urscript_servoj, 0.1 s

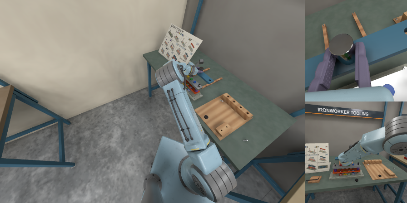R joints -48 63 -44 84 -68 51 -69, 715 88 172, 55 -78 -29, -82 -58 1, 31. Torso joints 581. Camera 6 211 699, 51 20 -84, 36 -93 0
servoj([-0.8350, 1.0951, -0.7640, 1.4587, -1.1831, 0.8887, -1.2096])
rq_move(145)
set_torso([0.581])

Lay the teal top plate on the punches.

servoj([-0.8590, 1.0870, -0.7765, 1.4670, -1.1875, 0.9093, -1.2027])
rq_move(255)
